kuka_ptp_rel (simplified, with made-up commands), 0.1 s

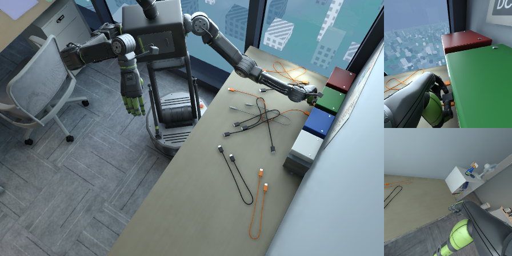R joints 123 19 -77 79 -96 101 -121, 501 -51 525, 0 0 -100, 100 0 0, 96, tips 15 -12 123, 21 106 124, 4 106 125, -13 107 122, -28 104 102. L joints 33 39 30 46 -34 -82 116, 345 782 61, 22 42 -88, 87 -48 -1, 6, tips 13 -32 106, 18 -62 110, 6 -45 63, -11 -43 56, -22 -42 51. Torso joints 475. Base. Camera 1150 161 1526, -45 -3 -89, 10 99 -8

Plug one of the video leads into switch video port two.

R: PTP_REL {A1 0.00, A2 0.08, A3 0.02, A4 0.08, A5 0.02, A6 0.01, A7 0.02}
L: PTP_REL {A1 -1.10, A2 -0.44, A3 0.48, A4 1.85, A5 0.24, A6 -0.79, A7 -0.39}
L: GRIP(0.0)
L: SET_thumb({thumb_x -3.0, thumb_y 12.0, thumb_z 7.0})
L: SET_index({index_x -2.0, index_y -13.0, index_z 9.0})
